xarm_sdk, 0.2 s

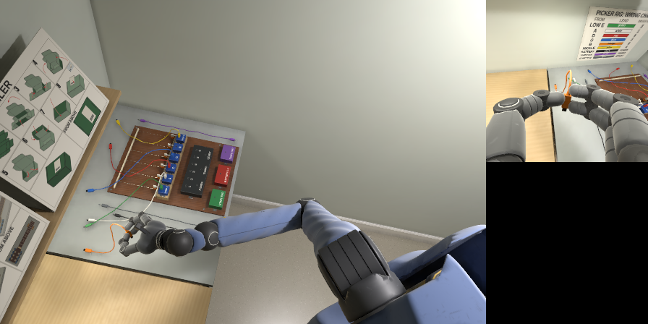R 503 -704 298, 49 -62 -61, -76 -65 5, 5, tips 0 -15 159, 15 12 160, -15 14 160. Base. Camera 505 -137 1557, -32 -45 -83, -90 42 12
arm.set_servo_cartesian([502.7, -704.2, 298.1, 175.2, -52.0, -45.4])
arm.set_gripper_position(31)
arm.move_thumb(0.0, -15.0, 158.6)
arm.move_index(15.2, 12.3, 160.0)
arm.move_middle(-15.2, 13.6, 160.1)
base.move(0.0, 0.0, 0.0)

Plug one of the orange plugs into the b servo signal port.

arm.set_servo_cartesian([545.3, -734.5, 329.1, 178.6, -59.1, -44.6])
arm.set_gripper_position(0)
arm.move_thumb(0.0, -10.1, 155.7)
arm.move_index(15.2, 8.5, 158.0)
arm.move_middle(-15.2, 8.8, 158.2)
base.move(0.1, 0.1, 0.0)
